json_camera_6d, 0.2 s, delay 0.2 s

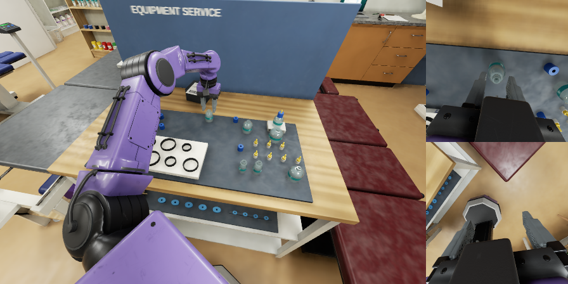R 457 248 258, 0 68 74, 71 52 -48, 94. L -18 -159 804, 0 67 74, 96 20 -18, 40. Base. Head 41 48. Camera 570, 0 -67 -74
{"right": {"position": [0.457, 0.248, 0.258], "rotation": [0.709, -0.521, 0.475, 0.705, 0.522, -0.479], "gripper": 0.094}, "left": {"position": [-0.018, -0.159, 0.804], "rotation": [0.271, -0.711, 0.649, 0.962, 0.201, -0.183], "gripper": 0.040}, "base": [0.000, 0.000, 0.000], "head": [0.712, 0.833]}

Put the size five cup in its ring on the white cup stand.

{"right": {"position": [0.457, 0.249, 0.257], "rotation": [0.709, -0.521, 0.475, 0.705, 0.522, -0.479], "gripper": 0.094}, "left": {"position": [-0.018, -0.155, 0.809], "rotation": [0.271, -0.712, 0.647, 0.963, 0.200, -0.183], "gripper": 0.040}, "base": [0.000, 0.000, -0.001], "head": [0.712, 0.833]}
